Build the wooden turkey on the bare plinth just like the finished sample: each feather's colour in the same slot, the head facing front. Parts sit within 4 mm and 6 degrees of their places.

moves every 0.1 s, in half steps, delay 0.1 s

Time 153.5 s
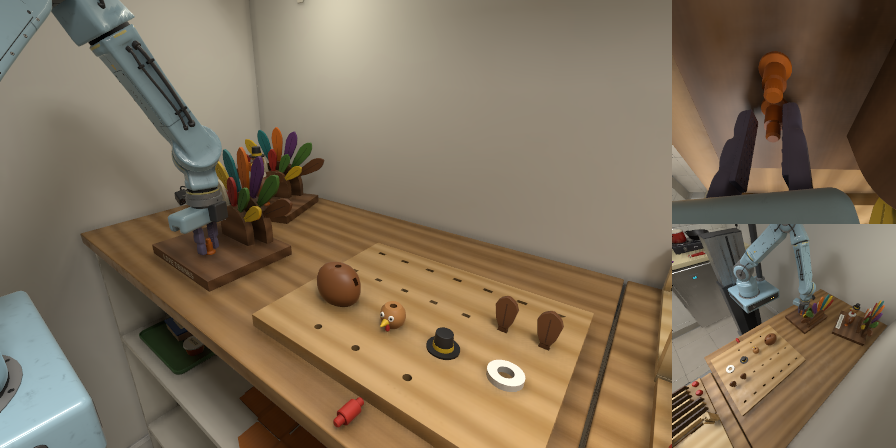C522 R434583422501600499545500589023e402464390

R507436499
R523430488500504500540
R551440471500508500540
R576458460500508500540
R586472455500508500540
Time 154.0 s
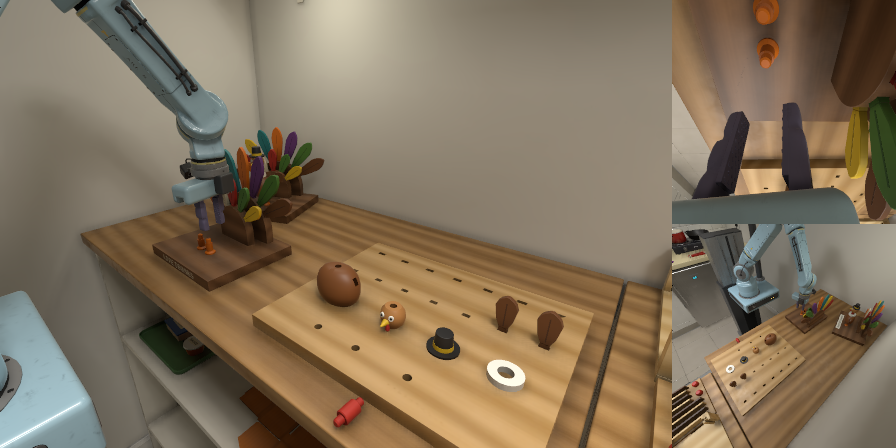C522 R442568419501600500549500587036e402455382

R589484452500510500528
R592490451500510500500
R593492450500508500500
R588494451500508500500
R593496450500510500500e554510494
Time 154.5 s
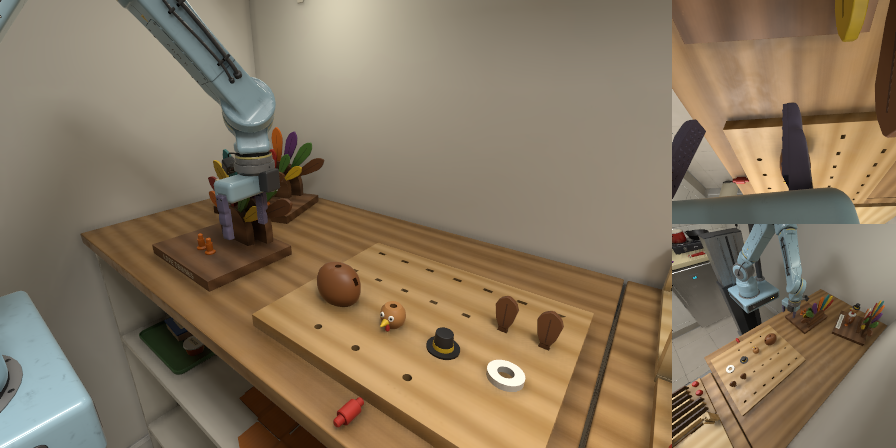C522 R466564405500600500556500583071e416453376

R593498450500510500500
R590500450500510500500
R590502450498510499500
R590504450498508499500
R587506453500508500500
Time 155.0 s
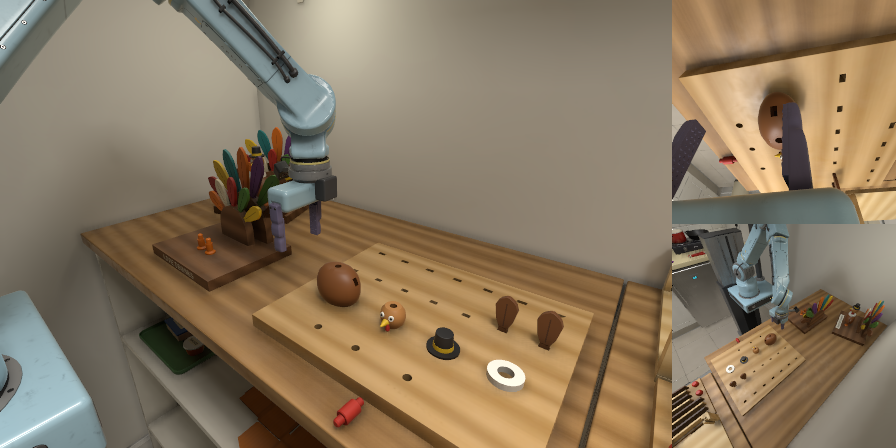C522 R492564392500600499563500578071e432456374

R571512460500506500500
R546520476
R523520488
R509516496
R503508499
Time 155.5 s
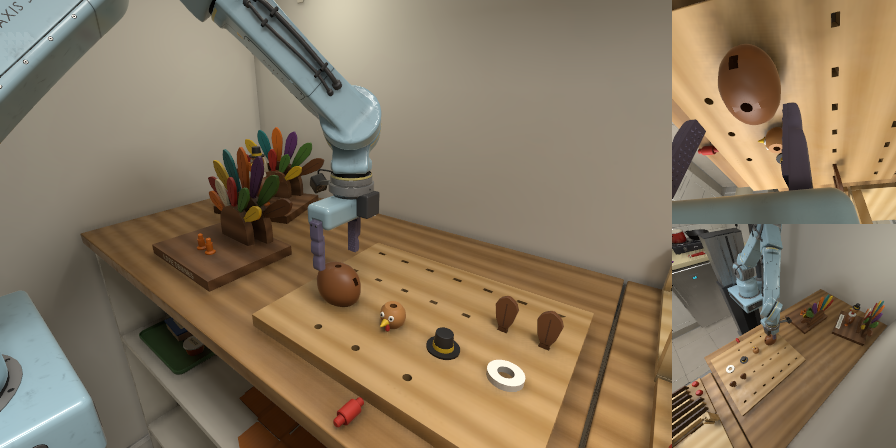C522 R506568384500600499566501576071e445462372

hold
hold
hold
R500512500
R498524499
R498540499
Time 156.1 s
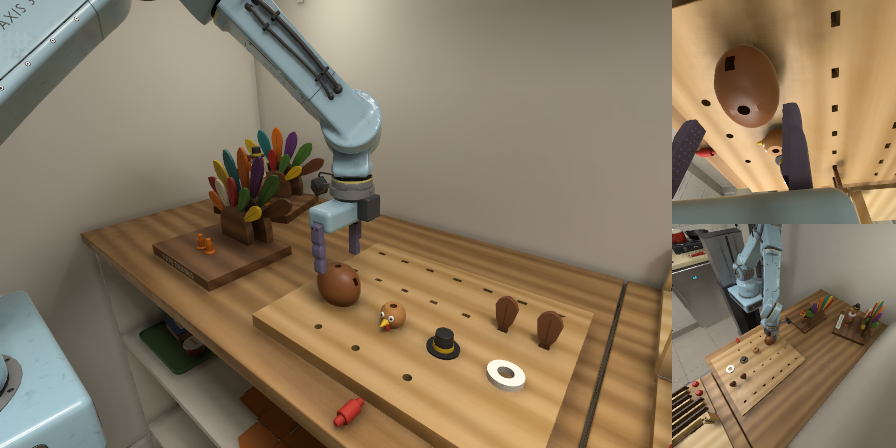C522 R506569384500600499565501576071e446463372

R497550498
R496544495
R495532493
R498520496
R500512500
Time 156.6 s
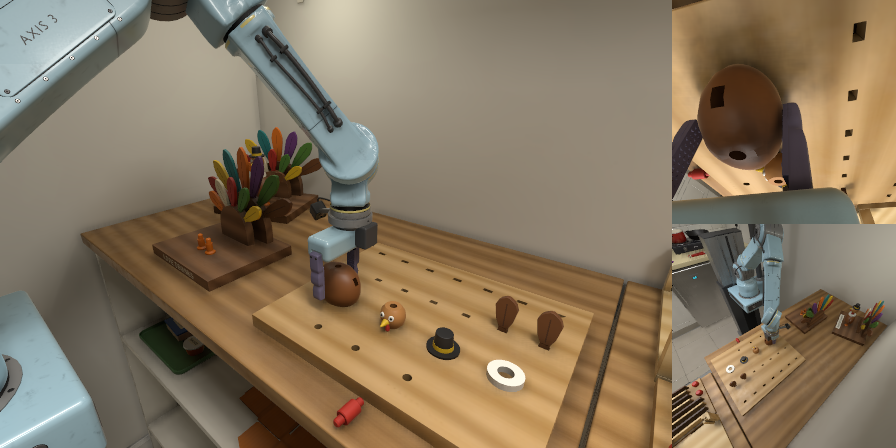C522 R505580383500600499566501575071e450468374

hold
hold
R500500500500500500460
R500500500500500500460
R500500500500500500460
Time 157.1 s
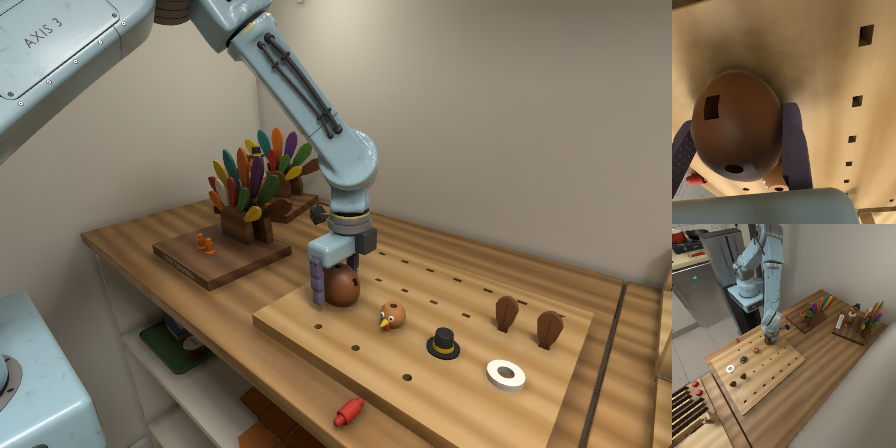C522 R505582383500600499566501576068e450469375

R500500500500500500460
R500500500500500500490
R500500500500500500490
R500500500500500500490
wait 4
R500486500
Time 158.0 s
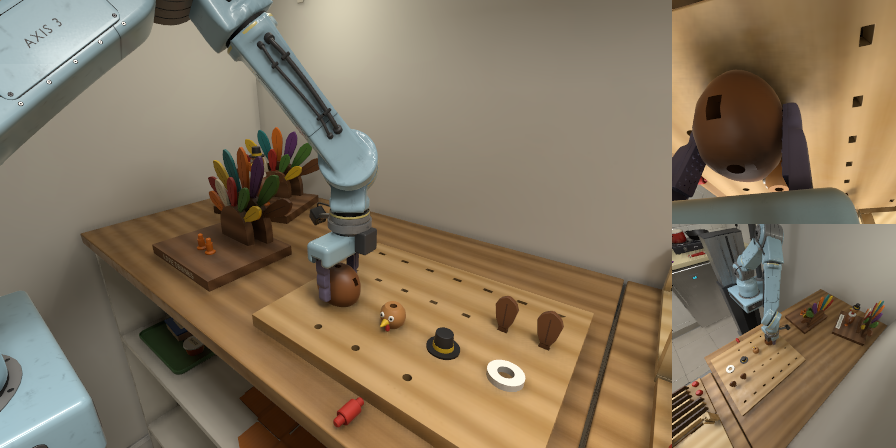C522 R505582383500600499566501576057e450469375

R497468501
R483448509
R468432521
R447434532500502500500
R430444543
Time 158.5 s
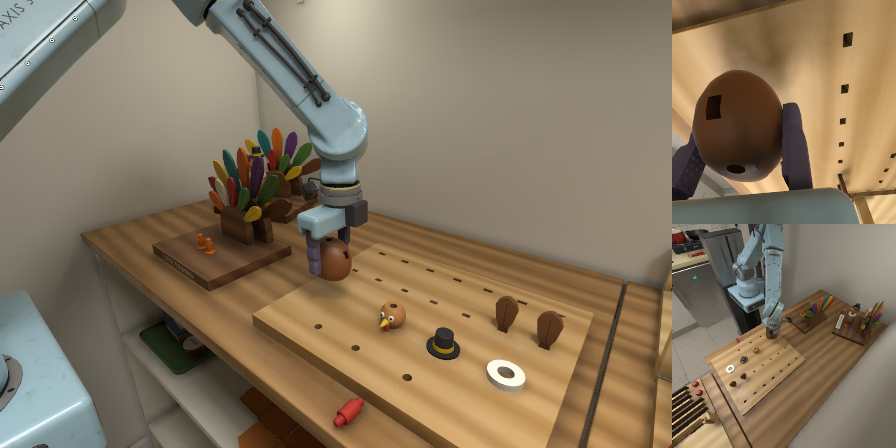C522 R501571385500600500565500576057e443462373

R423456550
R421462554
R419466553
R415468555
R414472554499502502500
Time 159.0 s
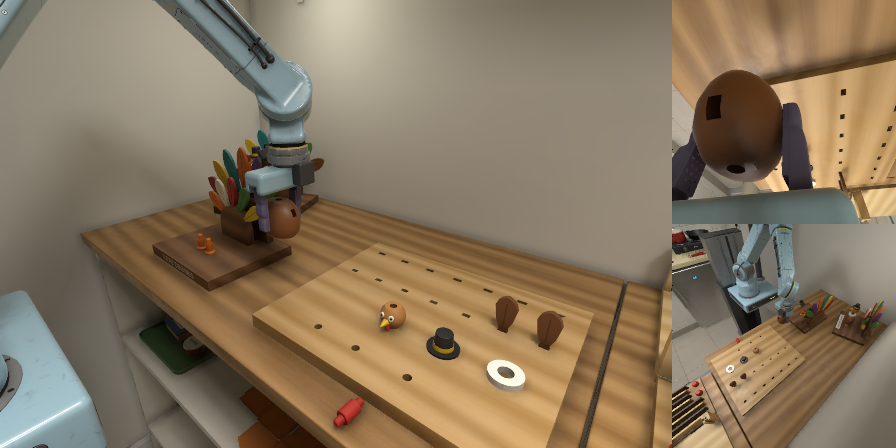C522 R478558400500600500566500575057e424453374

R416476554
R417478556
R414482557
R413488559
R412496558
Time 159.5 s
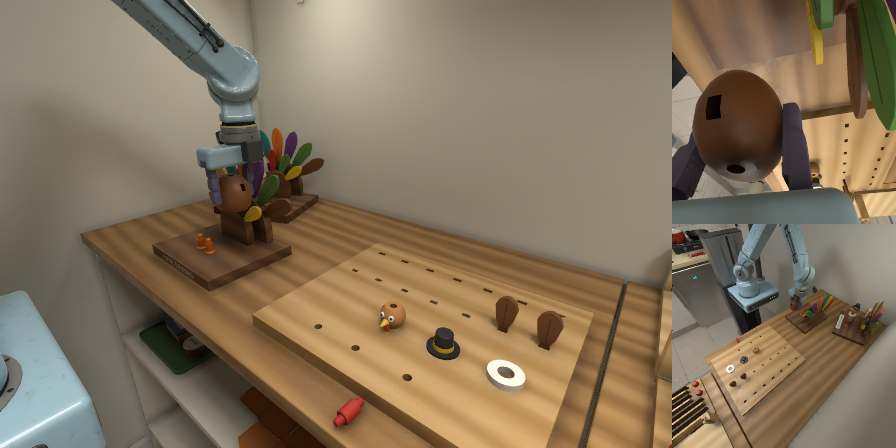C522 R455552415500600499567501574057e406450375

R416514554
R427534548
R447558537500502500500
R469574522
R485568510
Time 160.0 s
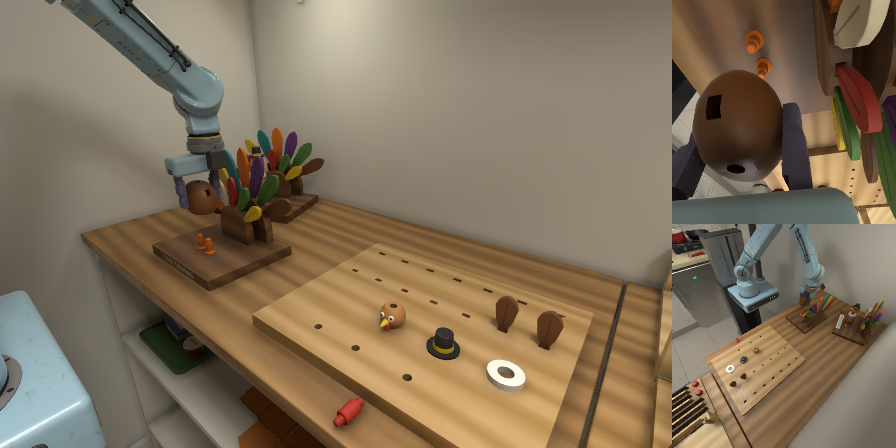C522 R436561428500600499568501574057e395454381

R496548502
R500526500
R500514500
R500504500
hold
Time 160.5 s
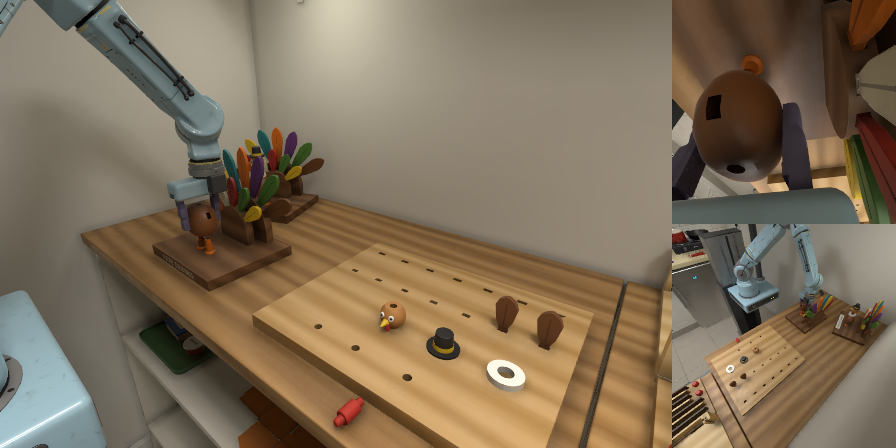C522 R434571429500600499568501574057e395460387

hold
R500500500
hold
R500508500
R500516500
R502520501
R502518501
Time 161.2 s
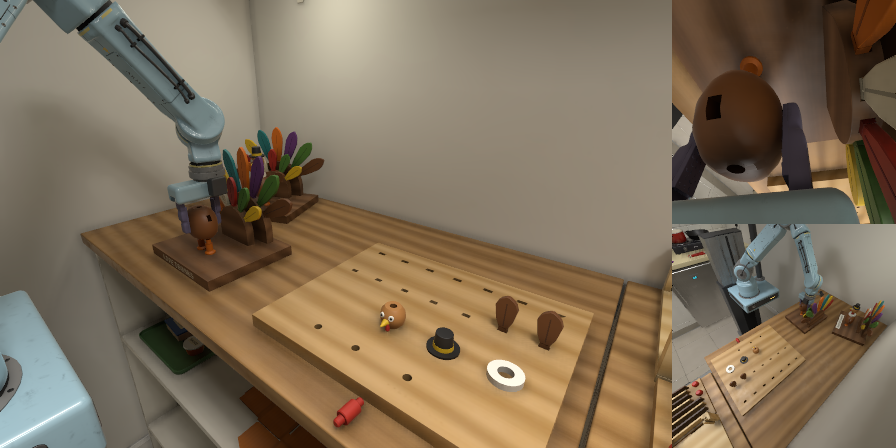C522 R434573429500600499568501574057e396461388

R500514500
R500510500
R500506500
hold
hold
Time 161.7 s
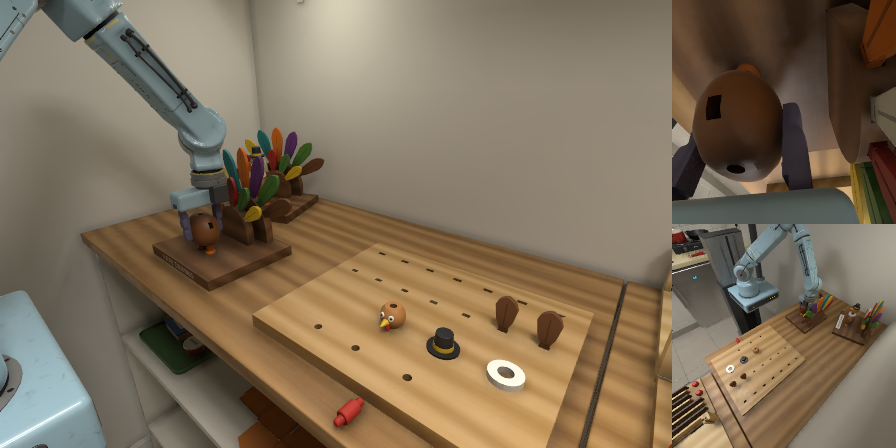C522 R435576429500600499568501574057e397463390

R500502500500500500510
hold
R500502500
hold
R502494501
R502480504
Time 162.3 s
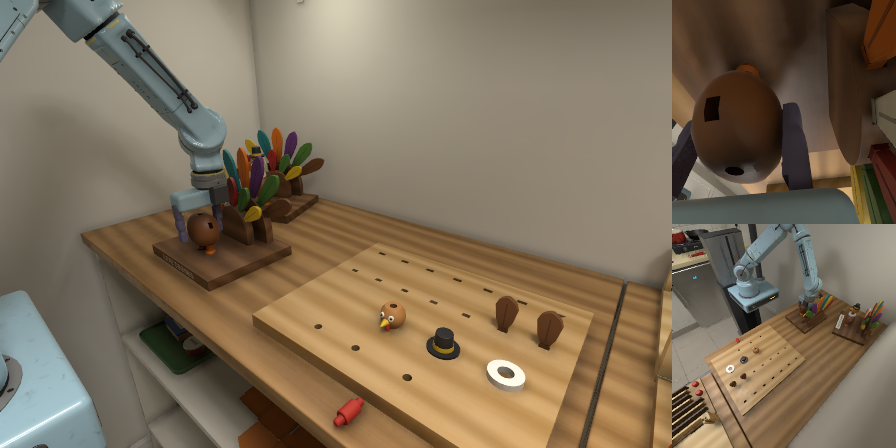C522 R435577429500600499568501574067e397464390

R502456504
R502430501
R517422491500500500460
R540432479500500500460
R562448468500500500460
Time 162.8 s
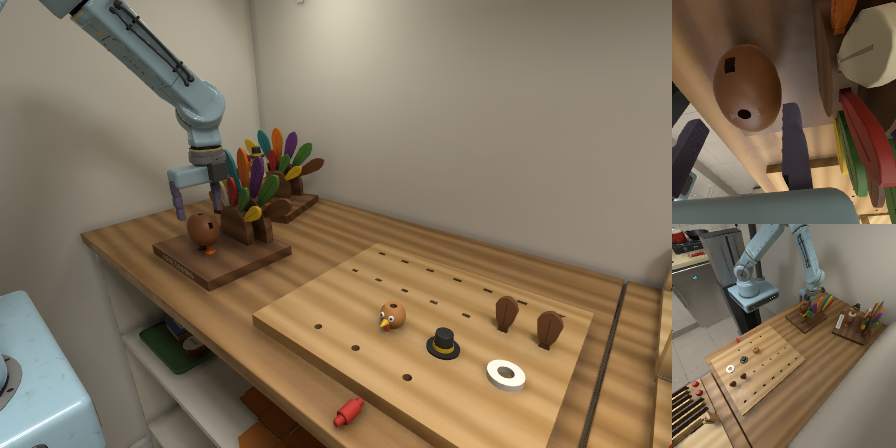C522 R436563429500600499567501574067e396457384

R578464457500500500460e535482479
R588476451500500500471
R591482449
R592484447
R590488448
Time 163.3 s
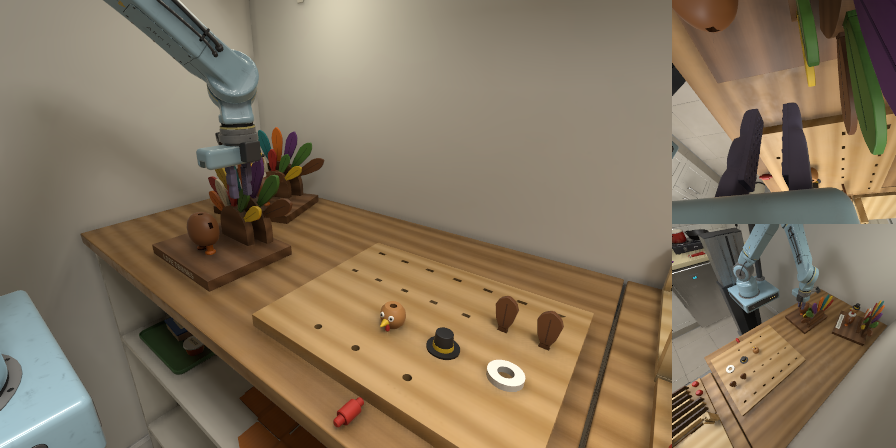C522 R458553417500600499567501574018e407452377

R590490448
R590490448
R592492447500498500500
R591494449
R591496449
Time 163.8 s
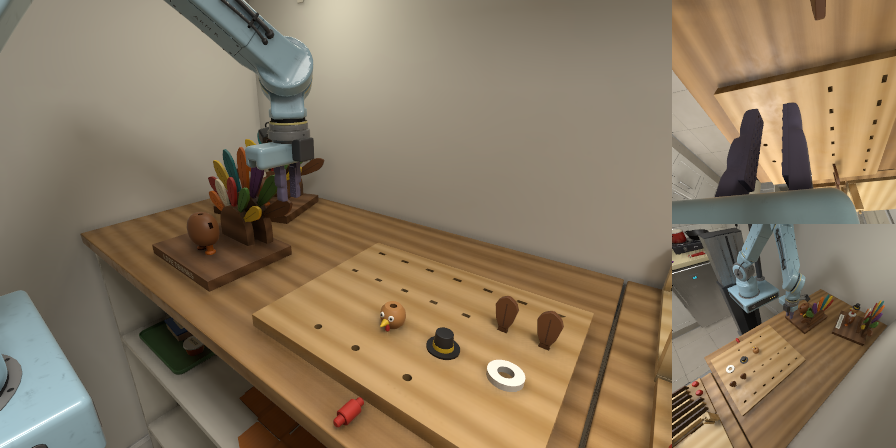C522 R483550402499600499567501574018e422452373

R591498446
R591500446
R592500447
R589502449
R589504449
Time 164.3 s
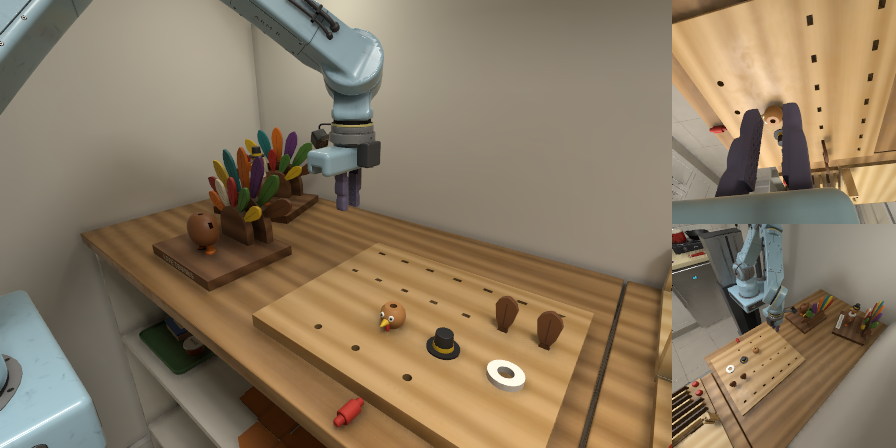C522 R508549388499600499567501574018e440457369

R592506447499498497500
R590508448
R590510448
R590516448
R589522449
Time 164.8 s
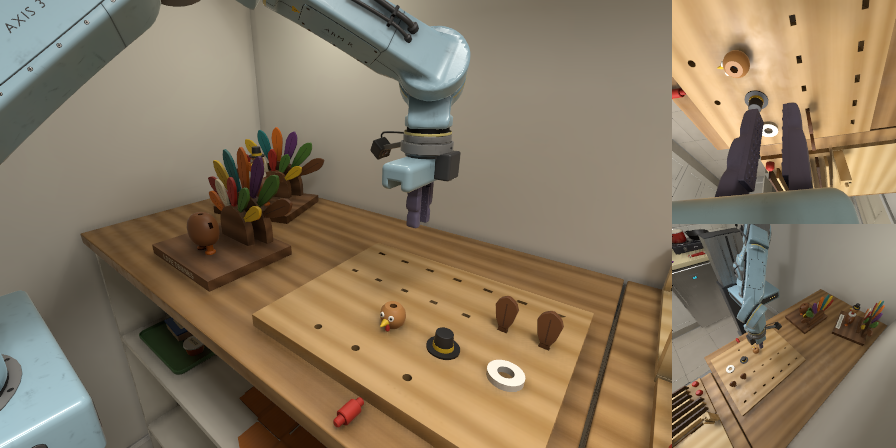C522 R533551373500600499566501575018e459467363

R589528449
R584540454
R572552458
R552556470
R530552485
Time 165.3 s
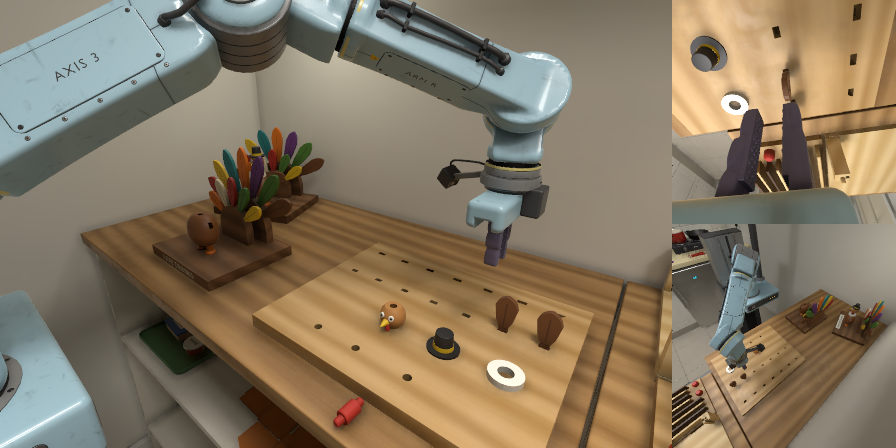C522 R556561360499600499566501575018e478485354

R511536497
R503520499500500500500
R500510500
hold
hold
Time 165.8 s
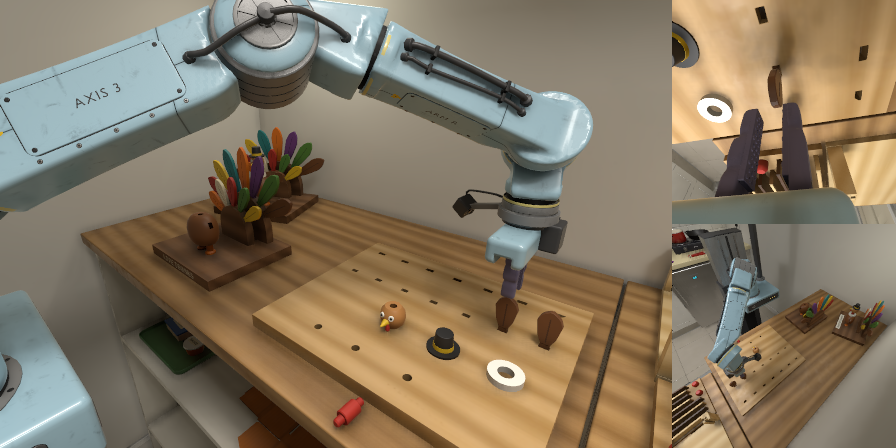C522 R560570358499600500566501575018e483493352

hold
hold
R500510500
R500522500
R498536499
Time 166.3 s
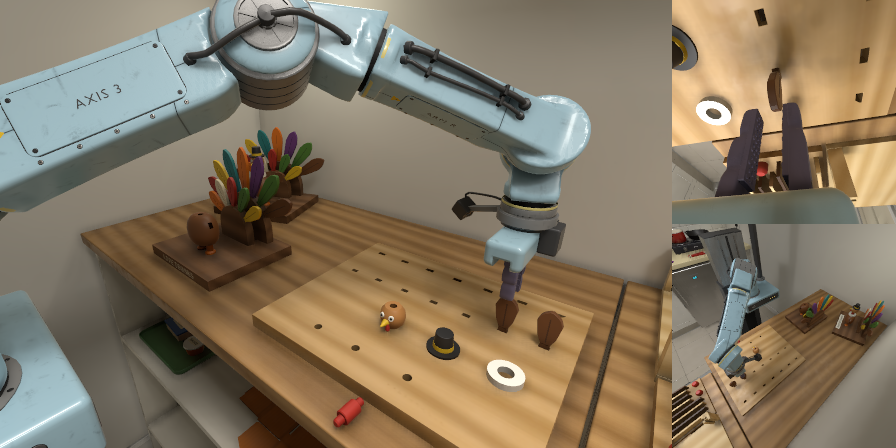C522 R560571358499600500566501575018e483493353

R498544496
R496540495
R496528495
R497518498
R500510500
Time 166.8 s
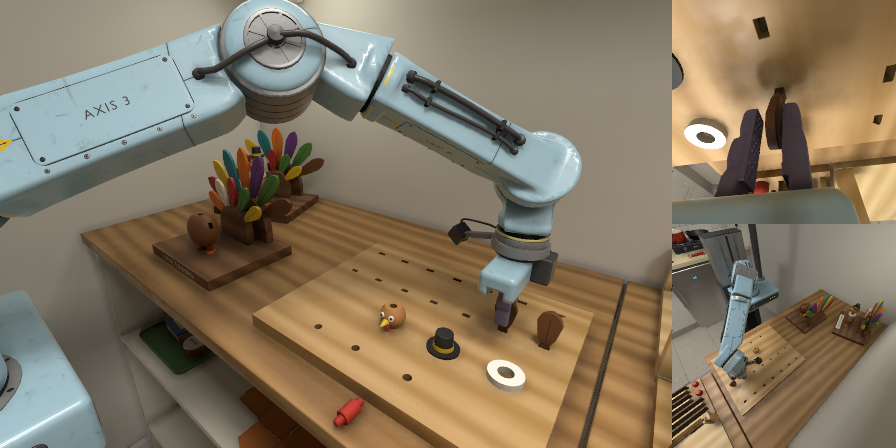C522 R559581357499600500566501575018e484497353

hold
hold
R500500500500500500482
hold
hold
hold
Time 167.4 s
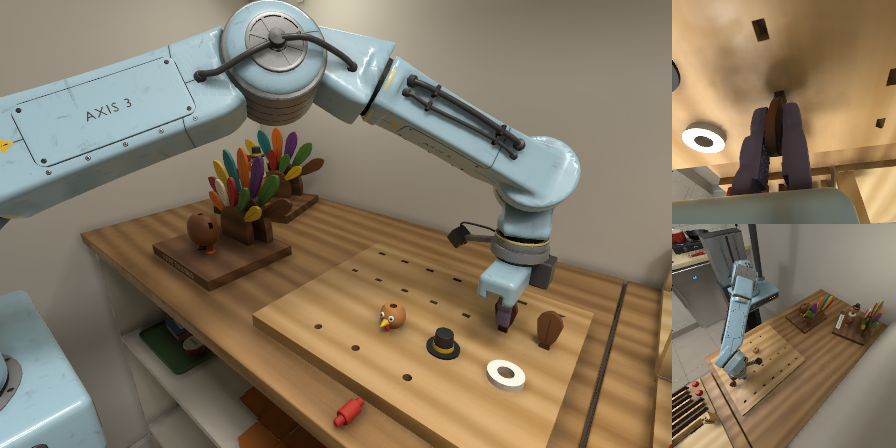C522 R559582357499600500566501575007e484497353

hold
hold
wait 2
R500486500
R499468502
R494442503
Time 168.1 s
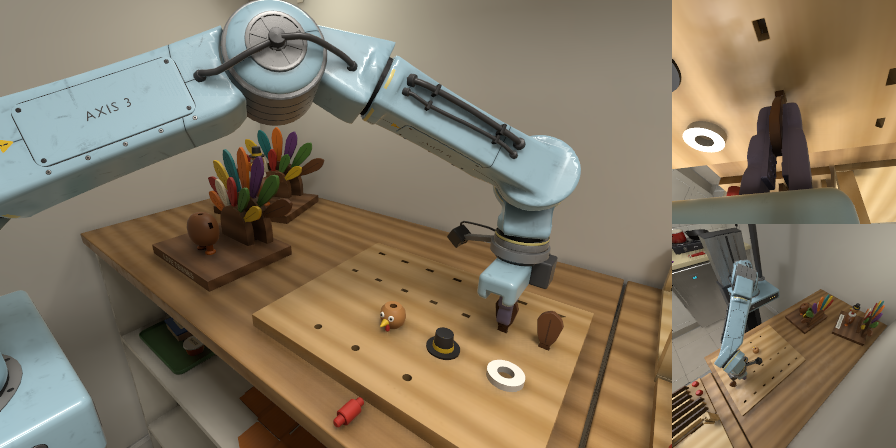C522 R559580357499600500566501575006e484497353

R484424507498500499500
R465418517496500495500
R447420528493502492500e433422540
R434426536490502490500
R427436539488500489500
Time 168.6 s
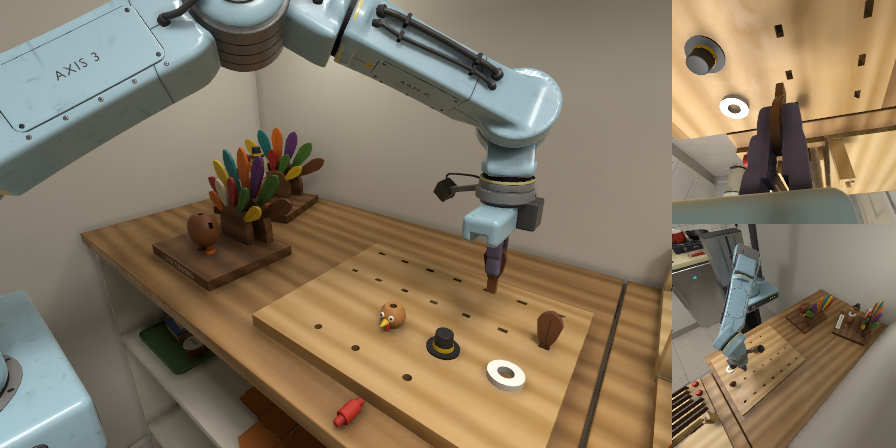C522 R552561361503600497566500575006e474481358

R422442543488500489500
R419448546488500489500
R417454549486500488500
R418460547486500488500
R417464549489502487500
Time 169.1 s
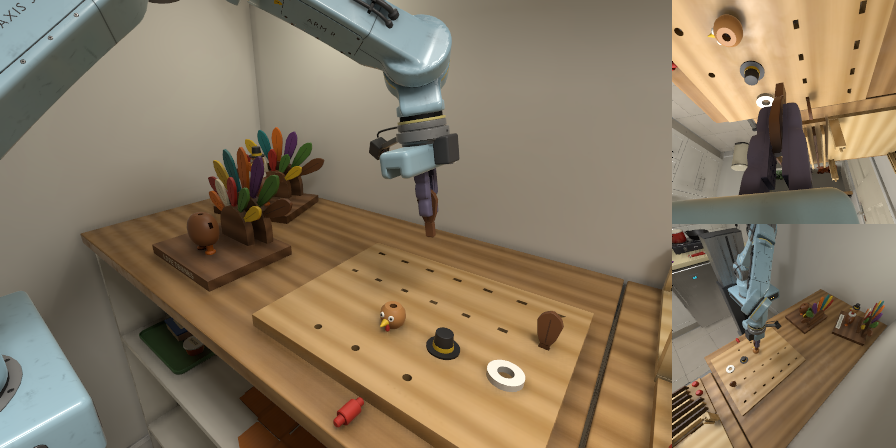C522 R531545373515598486566501575006e448463369

R417468549489502487500
R414470550488500489500
R413474552488500489500
R410476552486500488500
R410480552486500488500
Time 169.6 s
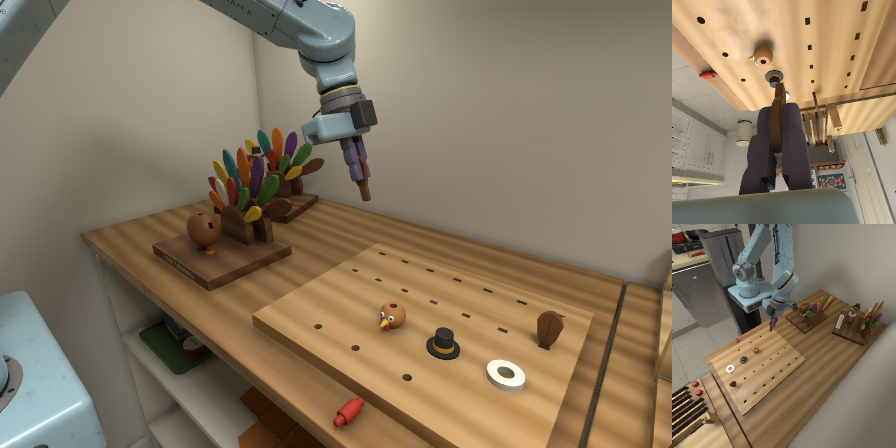C522 R507536386527593476567500574006e422455377

R412484553489500487500
R410488552489502487500
R409490554486502488500e406520527
R410494552486500488500e409524526
R409496554489500487500
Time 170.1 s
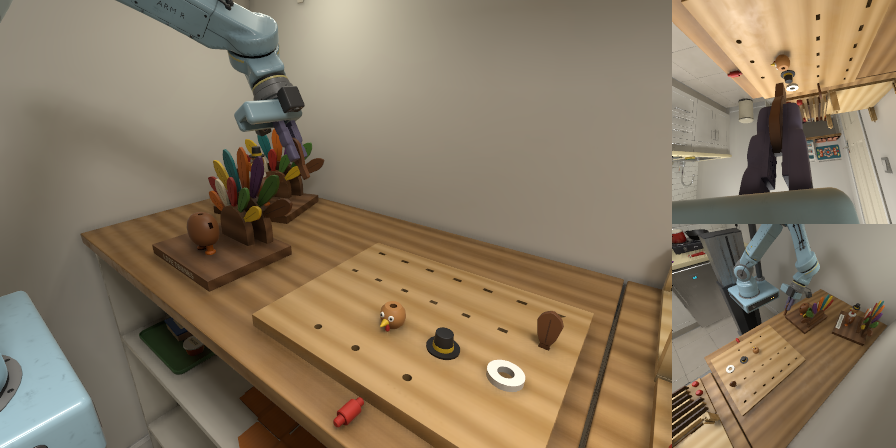C522 R483532401538586465567501574006e396457383

R409500554489500487500
R410504552488500489500
R410508552488500489500
R411510551489500487500
R413516552487500486500
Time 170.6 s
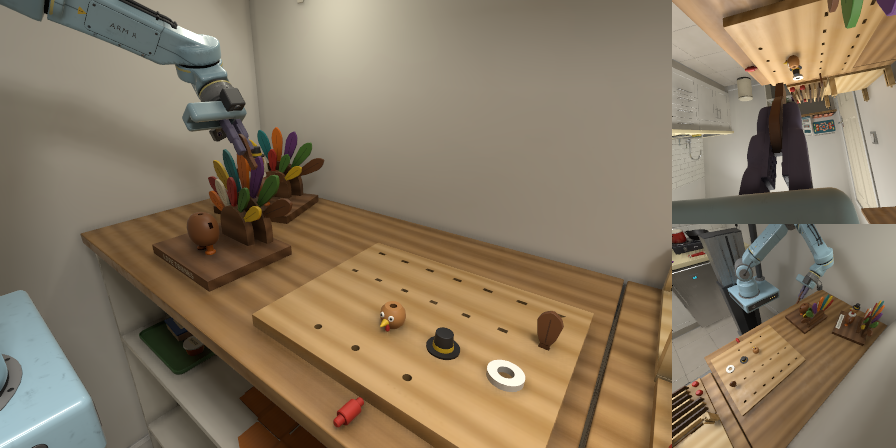C522 R460532414547577457567500574006e374465388

R413522552486502488500
R414526550488502489500
R415534548488500489500
R415542548489500487500
R422550543489500487500
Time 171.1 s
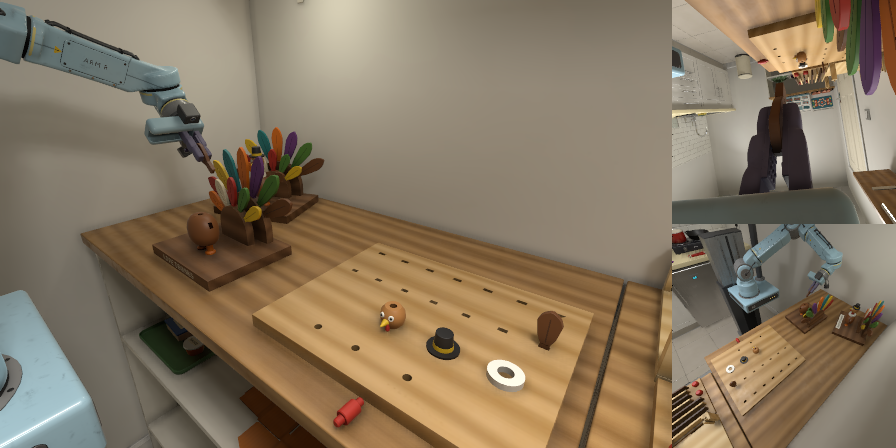C522 R433538429556564448568501574006e358480394

R428560537490500490500
R439574530492500491500
R460578518494500494500
R485566503497500498500
R505546491
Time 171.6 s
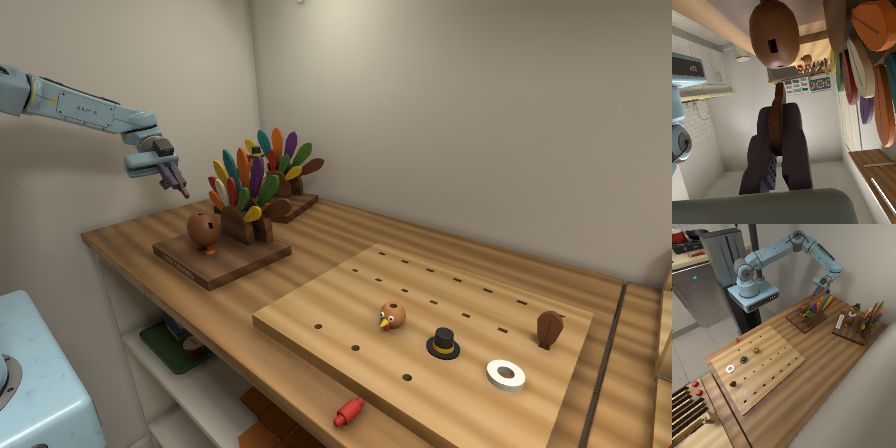C522 R415556438562553442568501574006e350500399

R511524488
R507510492
R502504497
hold
hold
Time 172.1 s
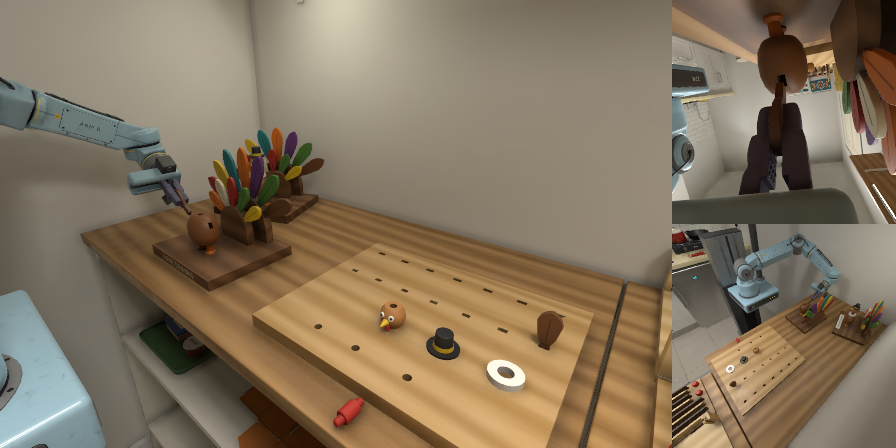C522 R417563436562553442568501573006e349504400

hold
R506502497501500498500
R512506491
R511508488499500497500
R510510490
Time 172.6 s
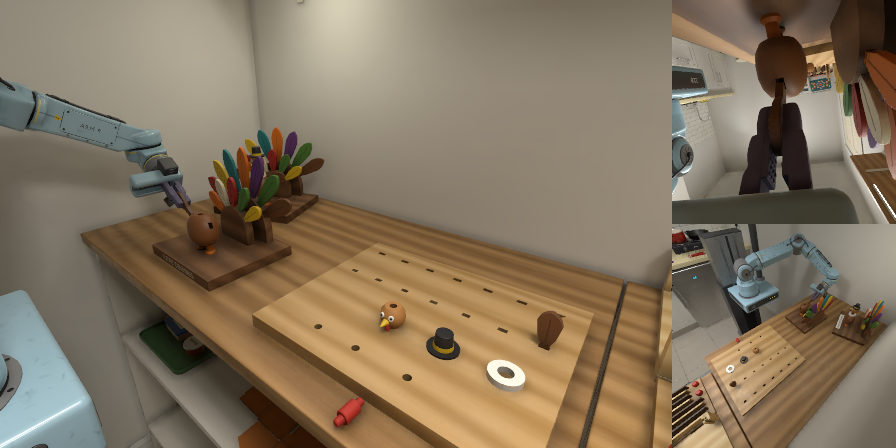C522 R418564435563552442568500573006e349504400

R513512489
R517514487499502502500
R513512489
R508506493
R502502497
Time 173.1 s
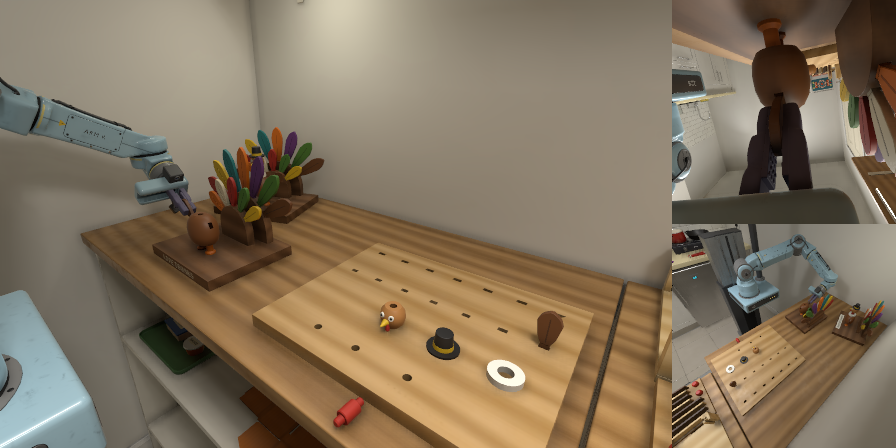C522 R422567432562552441569500573006e349505400

hold
hold
R500500500500500500510
hold
hold
hold
